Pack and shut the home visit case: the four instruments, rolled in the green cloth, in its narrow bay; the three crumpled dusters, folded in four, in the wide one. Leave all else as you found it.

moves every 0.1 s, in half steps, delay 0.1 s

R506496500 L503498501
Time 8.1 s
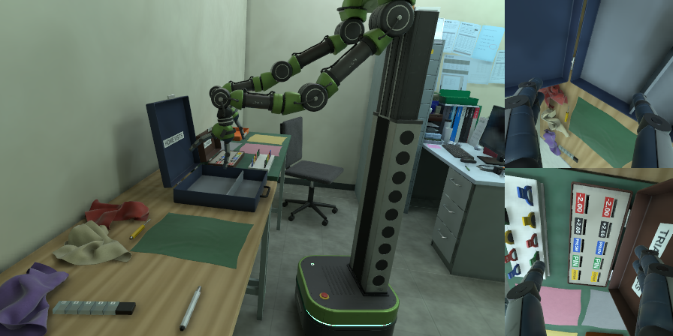C518 R473592665500600500400500495126t500425646i512574647m488574647e537506667 L461589552452588498588548504126t500575645i512426647m488426647e559526557

R505496496499498503500 L506496500500502500500
R503498491497492503500 L512494498498506501500
R500500481494484508500 L522492497496512501500
R497500470491474511500 L534488494492518501500
R496502459488466516500 L542486493490524501500
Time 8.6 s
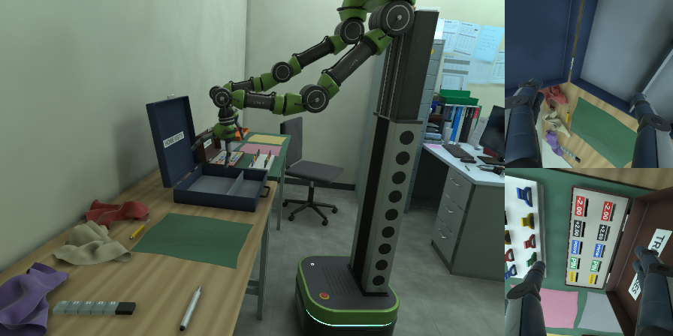C518 R472593663498600498400498490126t500425646i512574647m488574647e537507667 L462588552452588499588548500126t500575645i512426647m488426647e560527557

R494500454486460517500 L548482491490528501500
R495500451485456517500 L550482492490530503500
R495500451485454517500 L550482492490532503500
R499498450486454517500 L550482492489532504500
R502496453488454516500 L550482492489532504500
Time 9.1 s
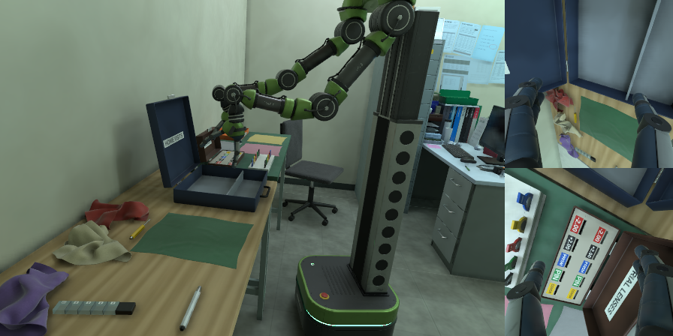C518 R470593653489598486408484463126t500425646i512574647m488574647e544516663 L471585551451587502585549479126t500575645i512426647m488426647e569535557

R506496452488454516500 L551482490489530504500
R506494454488454514500 L551482490489530506500
R511492455490454514500 L550482492491530505500
R516490457492452513500 L550482492492532507500
R518490459494452514500 L550482492492532507500
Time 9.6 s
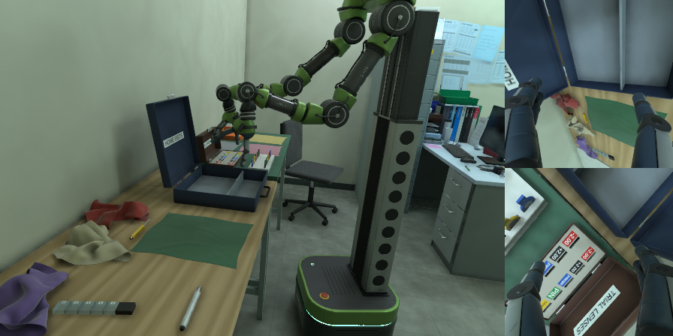C518 R470592644485595474427472438126t500425646i512574647m488574647e550522660 L481581549449586507576549458126t500575645i512426647m488426647e580541558

R521490460493452513500 L552482492492532507500
R523488461493452513500 L549482491492530507500
R526486464495452512500 L549484491492530507500
R530486468497452511500 L548484491490530503500
R532484469499452511500 L546484492491530499500
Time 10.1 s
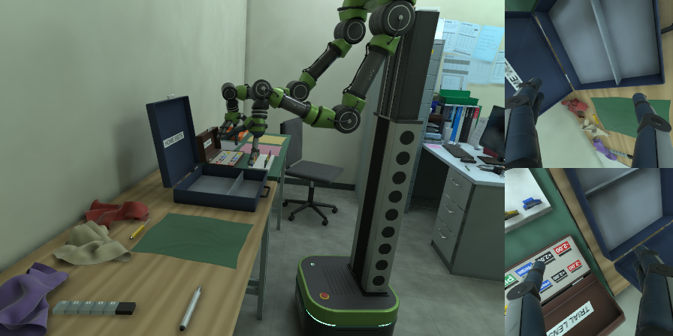C518 R474590635487593466454464419126t500425646i512574647m488574647e558529658 L491578547447584514563550440126t500575645i512426647m488426647e591546557

R535484472499452511500 L542484493490530495500
R538484473499452511500 L540484494489528491500
R539482477501452510500 L540486494488528489500
R542482480503452510500 L540486494488528489500
R543480482505450509500 L540486494488528489500
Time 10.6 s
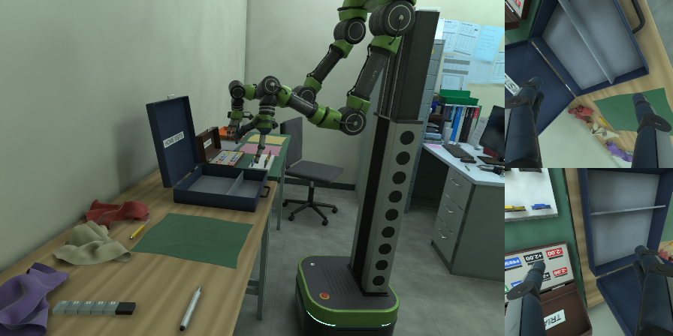C518 R481587630493592462486462409126t500425646i512574647m488574647e566534657 L499575546454587518551542425126t500575645i512426647m488426647e597547557

R545480484505450509500 L541486496486528490500
R546478487505452509500 L541486496486528490500
R548478491507452510500 L539486496484530490500
R549476495509452510500 L539484496484530490500
R550476499511452509500 L538484494485528492500
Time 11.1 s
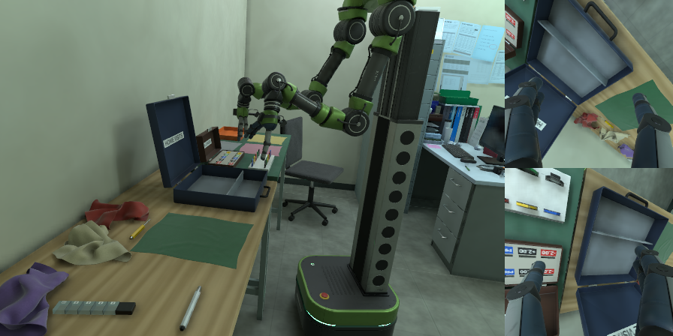C518 R490583627500594465521466408126t500425646i512574647m488574647e574539657 L507573544464592518537531412126t500575645i512426647m488426647e600548558

R551476501511452509500 L541486496485528492500
R550474505511452509500 L541486496485528492500
R551472509513454508500 L541486496485528492500
R552470511515454508500 L541486496484528495500
R550470513518454509500 L541486496484528495500
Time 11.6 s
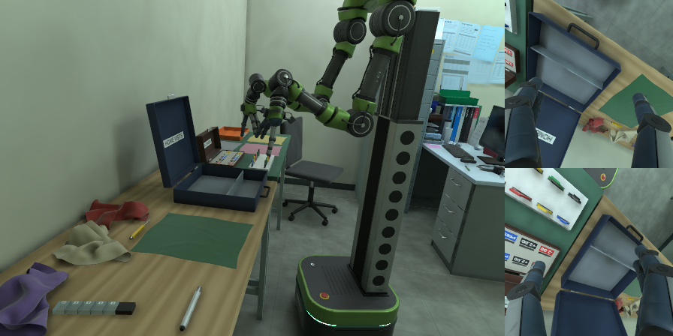C518 R501577628504597475555477420126t500425646i512574647m488574647e585545658 L516570543473595514518519403126t500575645i512426647m488426647e606549559

R552468517518454509500 L541486496484528495500
R552466519519454509500 L541486496484528495500
R552464524520456510500 L539486496484528497500
R550462526522458510500 L541486496484528497500
R549462529522460510500 L539486496485526499500
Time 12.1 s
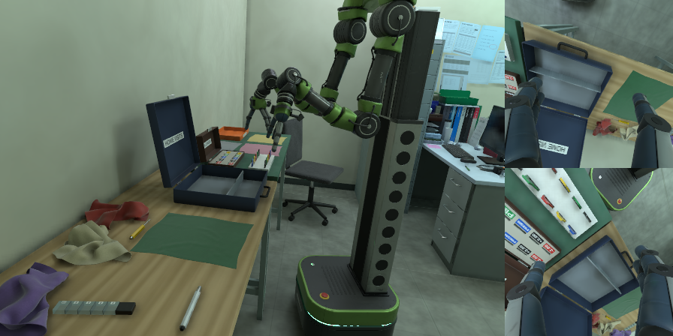C518 R510571631504599488577490437126t500425646i512574647m488574647e593547660 L523568542478597508501509400126t500575645i512426647m488426647e611550559

R541466525519466509500 L534488495485522499500
R533474519514472506500 L526492496489518499500
R521484512509482503500 L516494499494512500500
L508496499
L504498501498502501500
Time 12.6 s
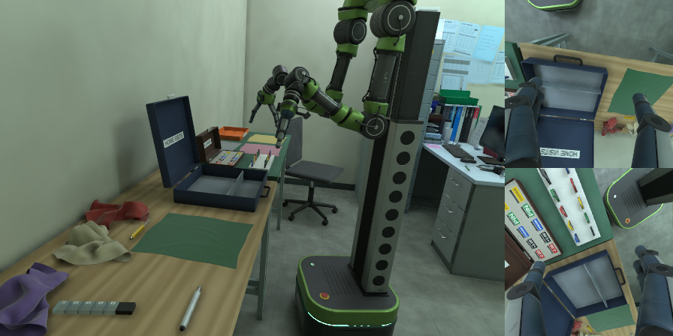C518 R517566636500600500588500453126t500425646i512574647m488574647e601549662 L528566541480598503487501401126t500575645i512426647m488426647e618551560

R503498501
hold
hold
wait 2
R504500501 L503498501
R504498501 L504498501
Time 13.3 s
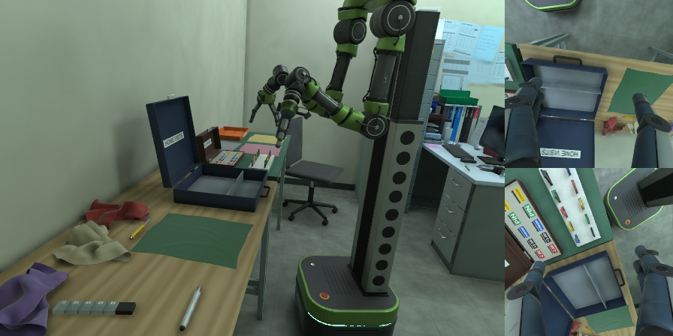C518 R517566636500600500589500454126t500425646i512574647m488574647e601549662 L528566541479598503487500401126t500575645i512426647m488426647e619551560

hold
hold
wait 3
B501503499
B502509498
R502500499 B503516497
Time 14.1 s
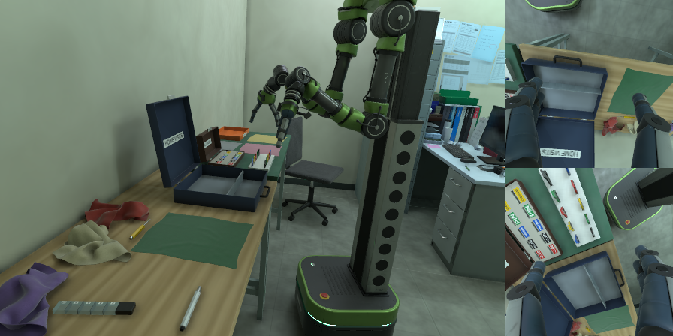C518 R517566636500600500589500454126t500425646i512574647m488574647e601549662 L529566541479598503487500401126t500575645i512426647m488426647e619551560

B505522496
B507528495
B508534494
B509539493
B510544492
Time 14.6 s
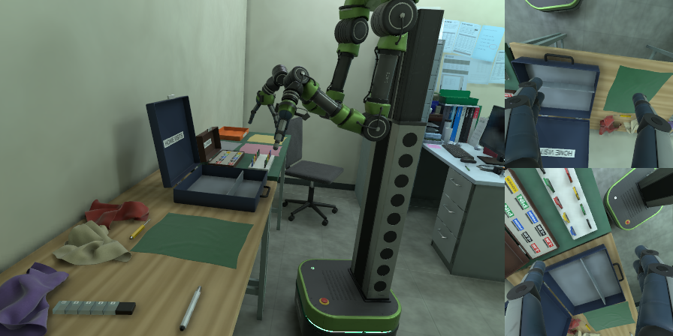C518 R515566626500600500588500453126t500425646i512574647m488574647e600549651 L525566531480598503485500401126t500575645i512426647m488426647e616551548

B511549491
B512554490
B514559489
B515562488
B515565488
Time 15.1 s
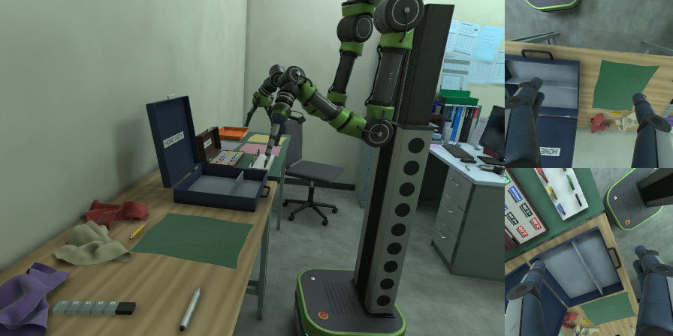C518 R511566604500600500586500450126t500425646i512574647m488574647e596549626 L518565509480598503482500402126t500575645i512426647m488426647e609551523

B516567487
B516570487
B517571487
B517572487
B517573486
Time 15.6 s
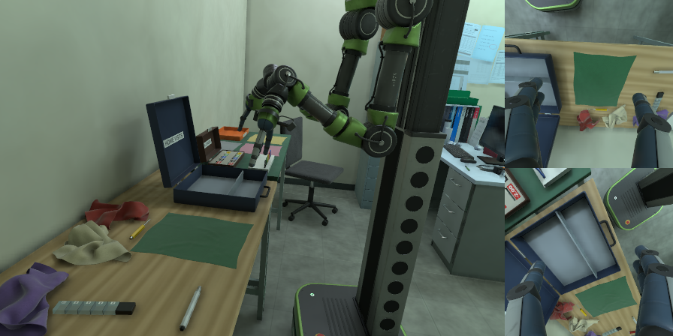C518 R503566572500600500584500445126t500425646i512574647m488574647e588549586 L505566476480598505477500403126t500575645i512426647m488426647e595551482

B517573486
B517572486
B517571487
B516569487
B516567488
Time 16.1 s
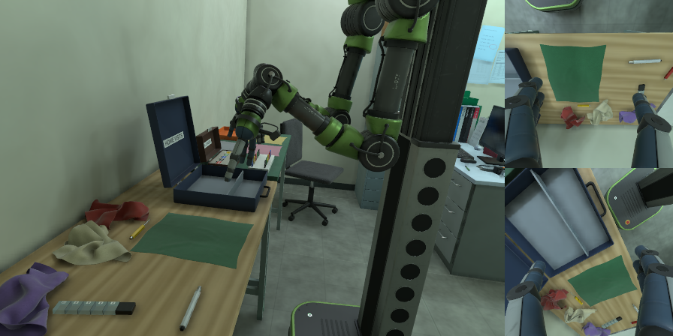C518 R494566544500600500581500442126t500425646i512574647m488574647e582549558 L492566448480598506473500404126t500575645i512426647m488426647e584551454

B515564488
B514561489
B513556489
B512552490
B511548491
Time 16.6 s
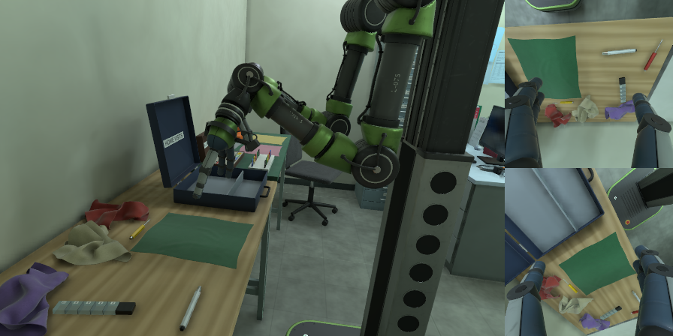C518 R485566517500600500579500438126t500425646i512574647m488574647e573549529 L479566422480598507469500405126t500575645i512426647m488426647e571551425

B510543492
B509537493
B507532494
B506526495
B505520496
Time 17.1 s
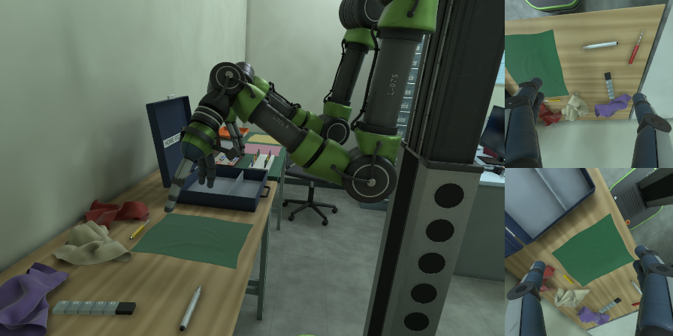C518 R478566500500600500577500436126t500425646i512574647m488574647e566549509 L469566405481598507466500406126t500575645i512426647m488426647e562551405

B503513498
B501507499
hold
hold
L503498503
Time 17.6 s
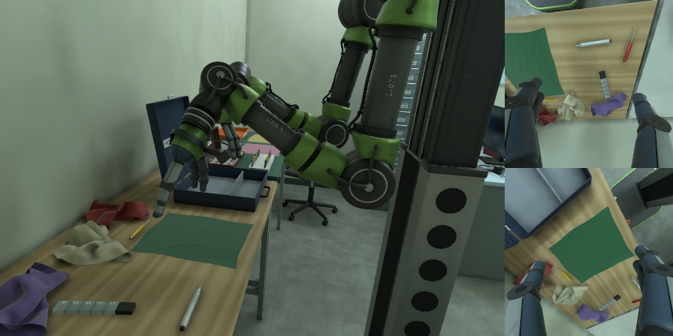C518 R476566496500600500577500436126t500425646i512574647m488574647e565549504 L467566401481598507465500406126t500575645i512426647m488426647e559551400

hold
hold
hold
hold
hold
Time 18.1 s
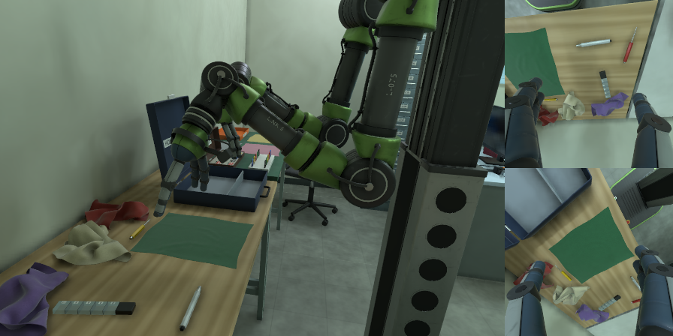C518 R476566496500600500577500436126t500425646i512574647m488574647e564549504 L467566401481598507465500406126t500575645i512426647m488426647e559551400

hold
R503500501 L503500501
R503510501e498510501 L503508501e498510501
R502524499e498526501 L502524499e498526501
R502544499e500542500 L502544499e500542500
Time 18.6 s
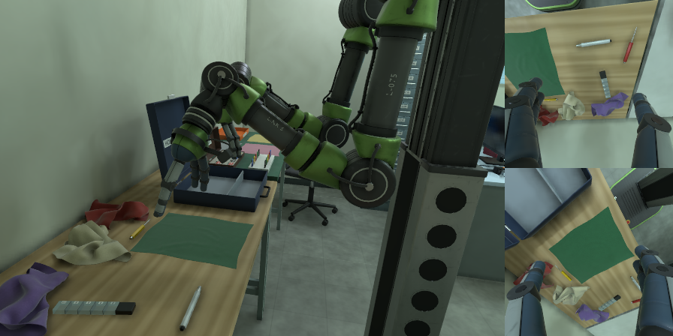C518 R476566496500600500577500436126t500425646i512574647m488574647e565549504 L467566401481598507465500406126t500575645i512426647m488426647e559551400

R502560499e503552501 L502560499e504552499
R503564501e503556501 L503564501e504556499
R503562501e503556501 L503562501e502556499
R503556501e500556500 L503556501e500556500
R502554499e498556501 L502554499e498556501
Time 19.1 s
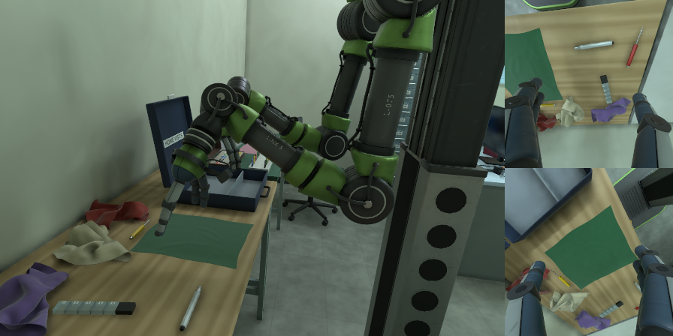C518 R477577496500600500577500436126t500425646i512574647m488574647e565559504 L467577401481598507465500406126t500575645i512426647m488426647e560561400

R502554499e498556501 L502554499e498556501
R502548499e496556499 L502548499e494556502
R502534499e493548498 L503534501e492548501
hold
hold
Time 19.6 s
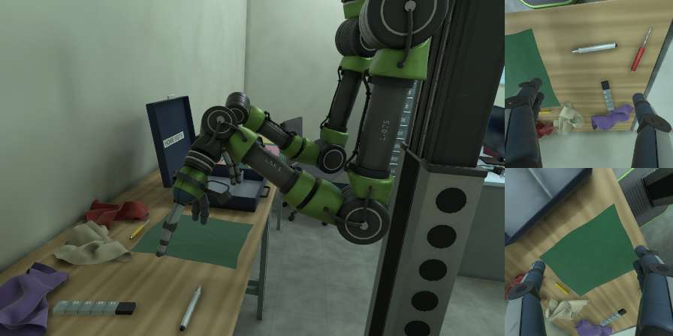C518 R477588496500600500577500436126t500425646i512574647m488574647e565570504 L467588401481598507465500406126t500575645i512426647m488426647e560572400

R503500501
L502500499
hold
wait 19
R497500499500498500500t500504500i500496500m500496500 L501500497t500496500i500504500m500504500
R491502497t500512500i500488500m500488500 L500502494t500488500i500512500m500512500
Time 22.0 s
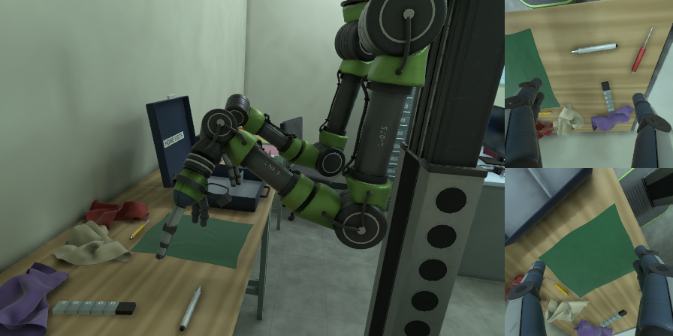C518 R477588496500600500577500436126t500425646i512574647m488574647e564572504 L467588401481598507465500406126t500575645i512426647m488426647e559573400

R479506492500494500500 L498508486499500498500t500488500i500512500m500512500
R467512489500492500500t500511499i500489499m500489499 L495512478499500496500t500489500i500511500m500511500
R455516485500488500500t500511499i500490499m500490499 L493518471498500494500t500489500i500511500m500511500
R446518482500486500500t500511500i500489500m500489500 L492520467498500494500t500489500i500511500m500511500
R441518481501484502500t500512500i500488500m500488500 L490522463498500494500t500489500i500511500m500511500
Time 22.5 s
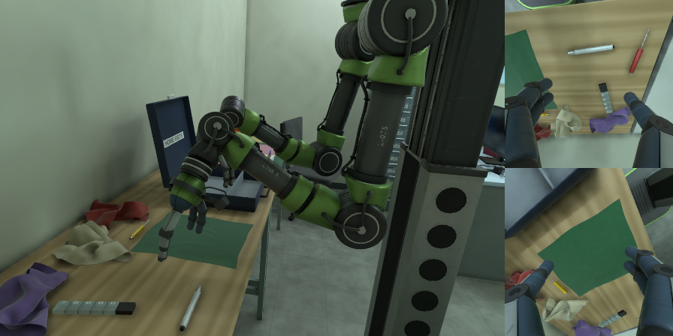C518 R472590494501600500579500439101t500440645i512558647m488558647e561571503 L466590398482598507465500406102t500560646i512441647m488441647e559573400

R441520481501484502500t500513498i500487498m500487498 L490524463496500495500t500489500i500511500m500511500
R441520481499484503500t500512494i500488494m500488494 L490524461496500495500t500489496i500511495m500511495
R441520479498484501500t500513488i500487488m500487488 L490524463496498493500t500489492i500511491m500511491
R441520481498484501500t500513486i500487486m500487486 L490522463t500488486i500513485m500513485
R440520481501484502500t500512489i500489489m500489489 L490522463498498494500t500488487i500511488m500511488
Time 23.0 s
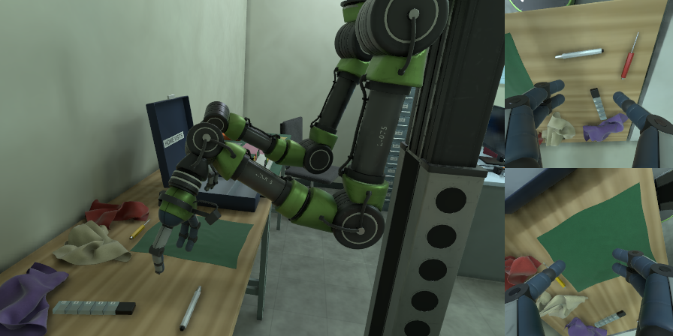C518 R459594490500600500585500448063t500459640i512539641m488539641e553569501 L464595390487599505465500406066t500543643i512459643m488459643e557573399

R440520481501484502500t500511494i500490494m500490494 L490522463498500494500t500489491i500511492m500511492
R441518481501484502500t500506499i500495499m500495499 L490524463498500492500t500489496i500510497m500510497
R441518479499484503500t500506497i500495498m500495498 L490522463t500499498i500501498m500501498
R441518481499484503500t500503500i500497500m500497500 L490522461496500495500t500490495i500507497m500507497
R441520481498484501500t500506498i500496499m500496499 L490522461496500495500t500498499i500501500m500501500
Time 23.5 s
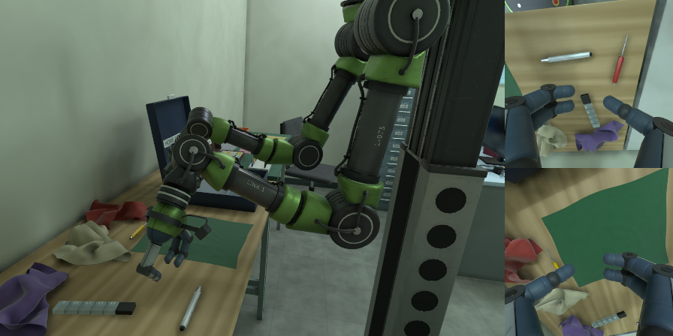C518 R447599486500600500591500458035t500474630i512526631m488526631e544565499 L461600383491600504466501406035t500527630i512474631m488474631e554573399

R440520481498484501500t500512494i500491497m500491497 L490522463496500493500t500489496i500508498m500508498
R440520481500484500500t500502500i500499500m500499500 L490524463t500500502i500501501m500501501
R441520481501484502500t500506498i500494499m500494499 L490524463498500494500t500496499i500504499m500504499
R441518481501484502500t500494504i500503502m500503502 L490522463498500494500t500503503i500499502m500499502
R443518480499484503500 L490522463498500494500i500499501m500499501
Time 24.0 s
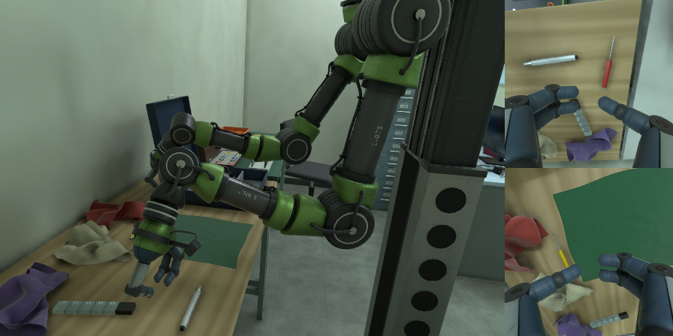C518 R433603482501600500595499469020t500482627i512519629m488519629e532559496 L458606374496600502466500406024t500521628i512479629m488479629e549573398

R444520482499486503500 L492524467496500495500
R446526483499486503500 L493528471496498495500
R451532486500488500500 L493532477
R457540491500490500500 L494536481
R462546493 L495540485
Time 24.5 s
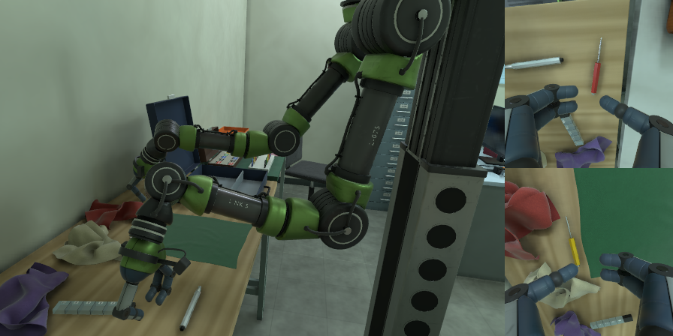C518 R422608478500600500598500478028t500477629i512522630m488522630e524553494 L457611368500600500466500406027t500523630i512478630m488478630e547572397

R467552496499494503500 L498542488
R474550498 L499540492
R479546498499496503500 L500534494
R485536500 L499526496
R490524501 L501518496
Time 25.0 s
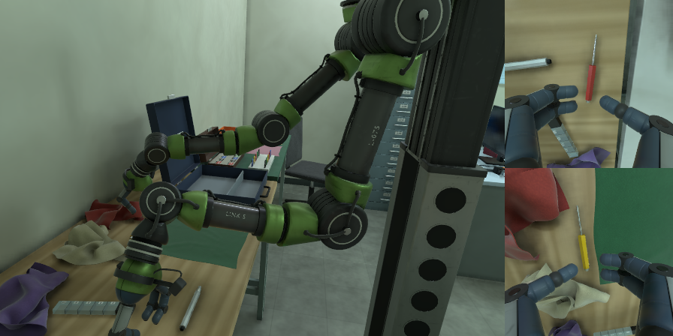C518 R415618477500600500598500482028t500477629i512522630m488522630e516545493 L455619366500600500467500406028t500523630i512478630m488478630e546572396

R496512501
hold
R503500501
hold
hold
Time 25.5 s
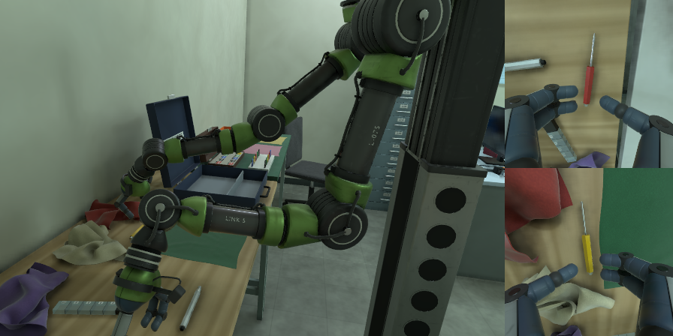C518 R414622477500600500599500483028t500477629i512522630m488522630e513542492 L455622365500600500467500406028t500523630i512478630m488478630e547572396

hold
hold
hold
R503496503
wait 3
R503498501 L501500502
R503508501e494504500 L501508502e496510499
R503524501e494520500 L503524501e496526499
R503540501e496538499 L503540501e497542499
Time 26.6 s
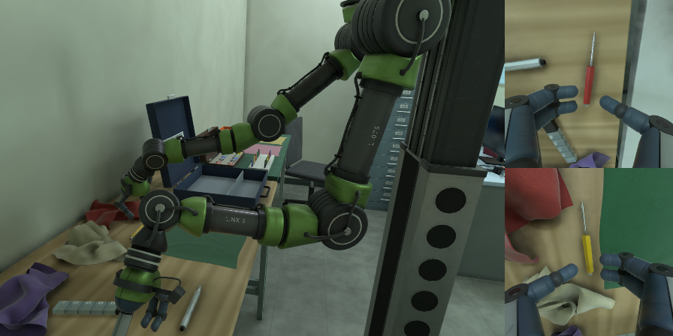C518 R414622477500600500599500483028t500477629i512522630m488522630e513542492 L455622365500600500467500406028t500523630i512478630m488478630e546572396

R503548501e496546499 L503548501e497550499
R503540501e496540499 L503540501e496544499
L503524501
hold
hold
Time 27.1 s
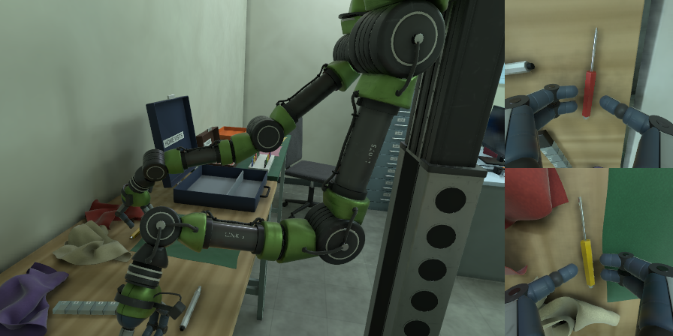C518 R413630477500600500599500483028t500477629i512522630m488522630e513550492 L455630365500600500467500406028t500523630i512478630m488478630e546580396

hold
hold
hold
R501502502 L501502502
R501506502 L501504502
R500510500 L501510502
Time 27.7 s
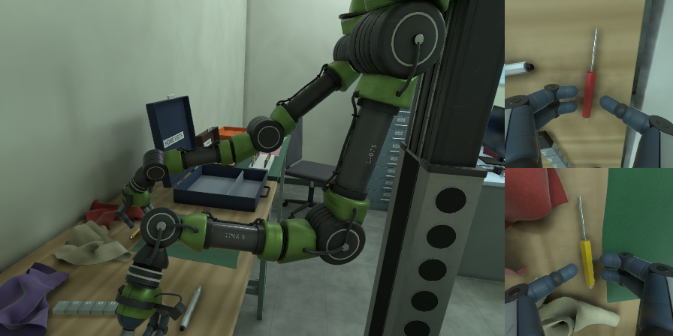C518 R414630477500600500599500483028t500477629i512522630m488522630e512550492 L455631365500600500467500406028t500523630i512478630m488478630e547581396

R500514500 L500512500
R500512500 L500514500
R500510500 L500510500
hold
L503502501
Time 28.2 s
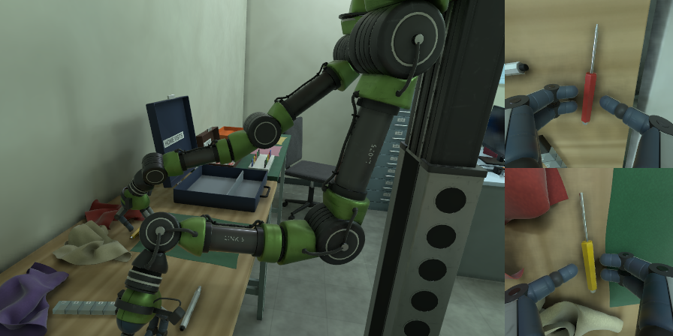C518 R413633477500600500599500483028t500477629i512522630m488522630e510547492 L455633365500600500467500406028t500523630i512478630m488478630e546581396

hold
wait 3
R504498501
R504500501 L503500501
L503502501
R503502501
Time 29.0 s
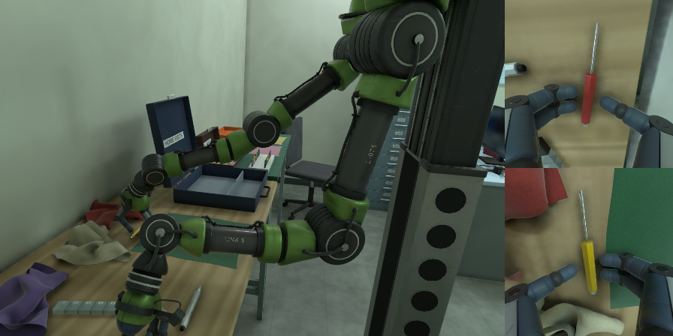C518 R413634477500600500599500483028t500477629i512522630m488522630e509546492 L455634365500600500467500406028t500523630i512478630m488478630e546581396

L503502501
L503504501
R505500503 L503502501
Lt500501500
hold
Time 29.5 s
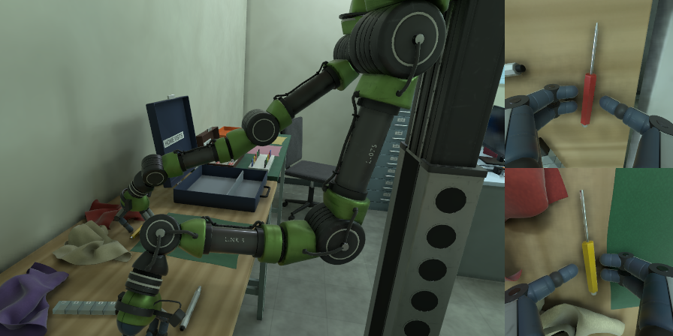C518 R413634477500600500599500483028t500477629i512522630m488522630e509546491 L455634365500600500467500406027t500523629i512478630m488478630e546581396

hold
Rt500503500i500496500m500496500 Lt500497500i500504500m500504500
Rt500504500i500495500m500495500 Lt500496501i500505500m500505500
Rt500504500
Rt500504500i500495500m500495500 Lt500496501i500505500m500505500
Rt500504500i500495500m500495500 Lt500496500i500505500m500505500
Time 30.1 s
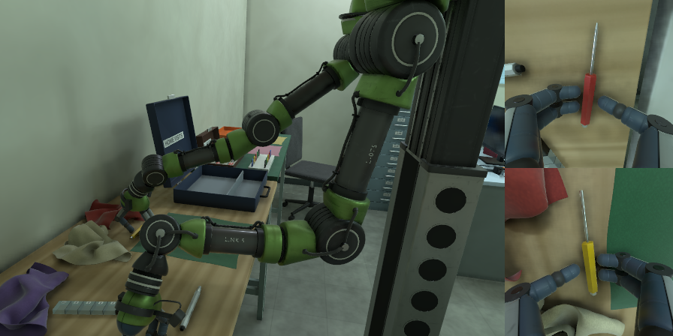C518 R413634477500600500599500483020t500481629i512518630m488518630e509546491 L455634365500600500467500406020t500519629i512482630m488482630e546581396

Rt500504500 Lt500495500i500505500m500505500
Rt500504501i500495500m500495500 Lt500495500i500505500m500505500
Rt500501501i500495500m500495500 Lt500498500i500505500m500505500
Ri500499500m500499500 Li500501499m500501499
Rt500502499i500499499m500499499 Lt500498498i500502498m500502498
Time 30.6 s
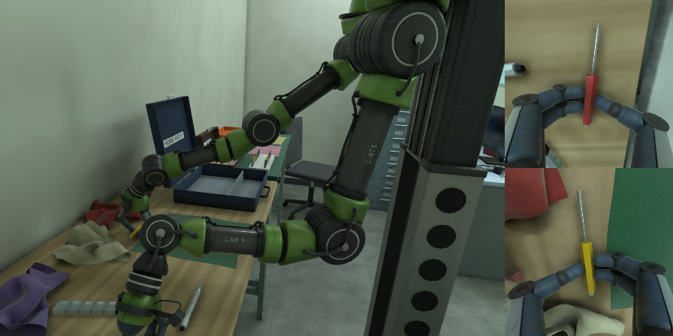C518 R413634477500600500599500483011t500484629i512513631m488513631e509546492 L455634365500600500467500406011t500515629i512487631m488487631e546581396

Rt500503498i500499498m500498498 Lt500496498
Ri500498498 Li500503498m500503498
R504498501t500504498i500497499m500497499 Li500503499
Rm500497499
hold
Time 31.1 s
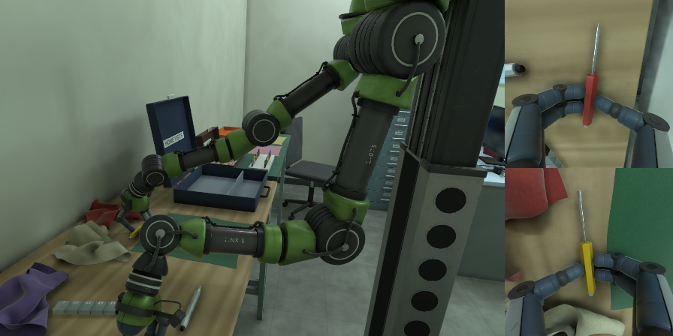C518 R413634477500600500599500483011t500485629i512513630m488513630e509546492 L455634365500600500467500406011t500515628i512487630m488487630e546581396

hold
R503500503
hold
L503502501
hold
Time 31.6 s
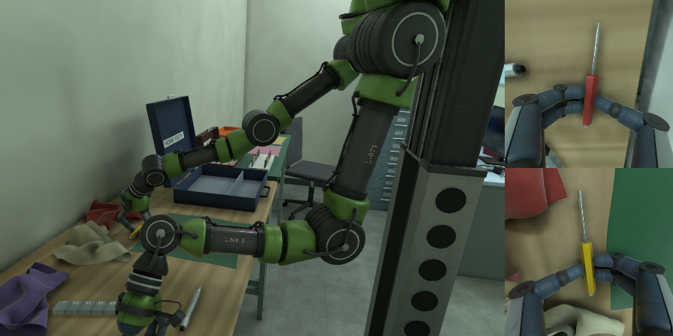C518 R413634477500600500599500483011t500485628i512513631m488513630e509546491 L455634365500600500467500406010t500515628i512487630m488487630e546581396

R503498503
hold
hold
R504498501
hold
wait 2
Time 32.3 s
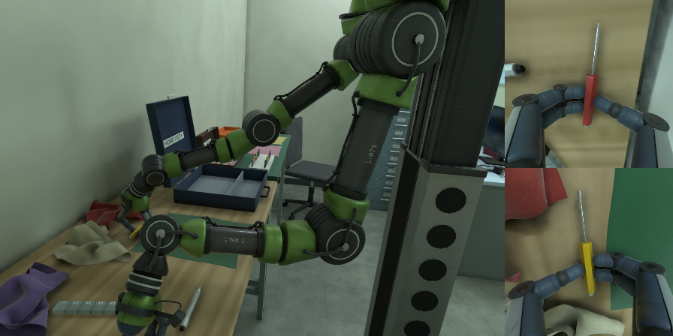C518 R413634477500600500599500483011t500485628i512513631m488513630e509546492 L455634365500600500467500406010t500515628i512487630m488487630e546581396

R503496501 L501498502
R503494501 L501496502
R503488501 L501492502
R504482501500498500500 L503488501500502500500
R509472501 L503480501
R513464500 L503474503
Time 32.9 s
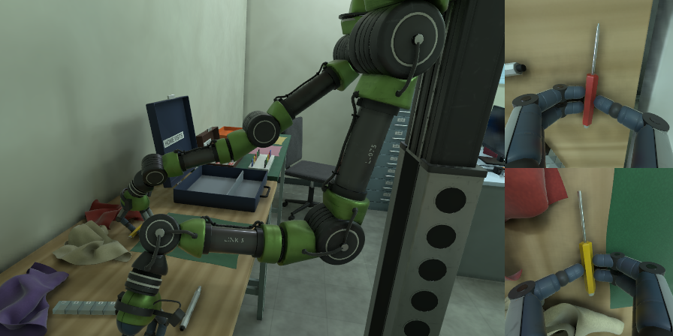C518 R413633477500600500599500483011t500485629i512513631m488513631e510547492 L455634365500600500467500406011t500515629i512487631m488487630e546581396

R527456498 L504466507500504500500
R541450496 L504456513500506500500
R562452491 L505448523500512500500
R582460489 L506444534502516499500
R598474486 L510450545502522499500
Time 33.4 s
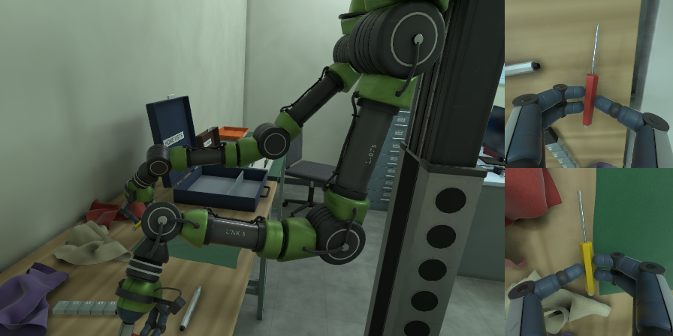C518 R419624476500600500599500484011t500485629i512513631m488513631e523560493 L455626367500600500462500407011t500515629i512487631m488487630e547581397

R608488484 L511460553500526500500
R612498483 L512474557500530500500
R614502483 L511484562500534500500
R615504485 L512492563500536500500
R614504483 L512494565500536500500
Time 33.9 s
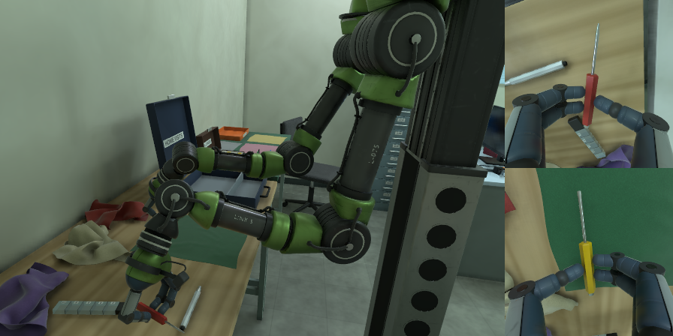C518 R439622472499600500599501484011t500485629i512513631m488513631e539571495 L457620376500600500447500415011t500515629i512487631m488487630e551581398

R612508483 L512494565501536502500
R610512482 L514494565503536501500
R598522486 L512494563503538501500
R584530488 L512494563502536499500
R560538491 L512494563500536500500
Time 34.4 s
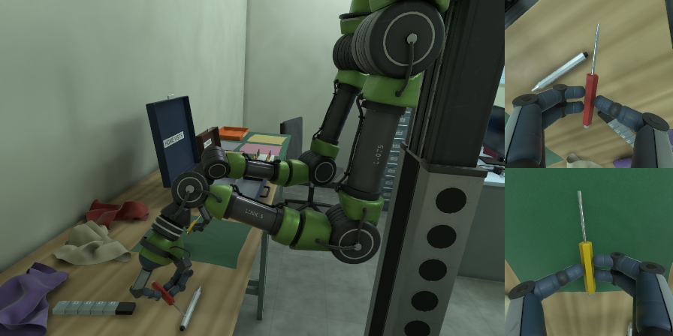C518 R461624469499600500599501484011t500485629i512513631m488513631e558579498 L459619389500600500427500431011t500515629i512487631m488487630e556582399

R541538496 L512494563500536500500
R522532497 L512494559500534500500
R512524498 L511496553500530500500
R504518501 L508494539500522500500
R503512501 L507496527503516501500
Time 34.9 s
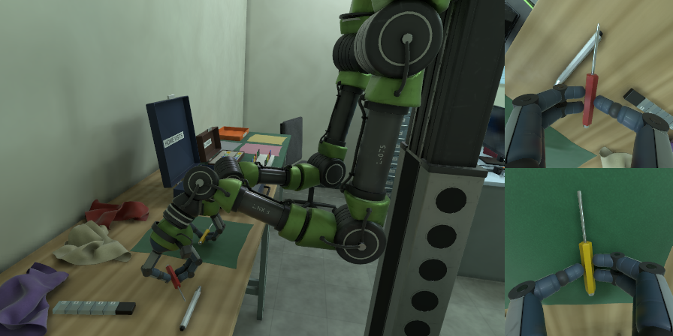C518 R469631467500600500599500484011t500485629i512513631m488513631e565580500 L461618401500600500413500451011t500515629i512487631m488487630e560582399

L505498515
hold
L503498503500502500500i500504498m500503499
L503498501
hold
